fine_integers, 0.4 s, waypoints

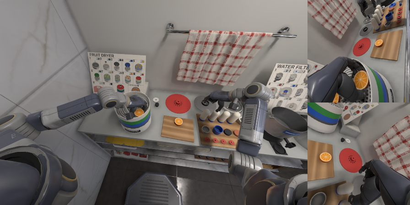R 539 -309 989, 6 -4 -100, 72 69 2, 47, tips 15 4 124, 15 89 126, 6 43 74, -10 40 66, -22 39 59. L 456 125 987, 6 4 -100, -70 72 -2, 51, tips 15 -14 124, 24 -80 125, 6 -80 125, -10 -42 57, -22 -41 52. Base. Head 5 50. Camera 111 6 1500, 64 6 -77, 9 -100 0
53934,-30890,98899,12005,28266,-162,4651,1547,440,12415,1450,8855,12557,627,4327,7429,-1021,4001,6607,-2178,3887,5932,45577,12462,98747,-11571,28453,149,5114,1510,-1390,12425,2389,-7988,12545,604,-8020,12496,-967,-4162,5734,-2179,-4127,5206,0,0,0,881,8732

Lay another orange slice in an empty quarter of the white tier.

52703,-23892,95570,11991,28272,-193,4665,1546,439,12415,1455,8903,12555,629,4328,7439,-1026,3993,6611,-2152,3886,5929,45562,12494,98755,-11566,28452,157,6130,1466,-726,12426,2391,-8639,12545,605,-8666,12498,-980,-4108,5790,-2125,-4046,5262,3,0,0,901,8703
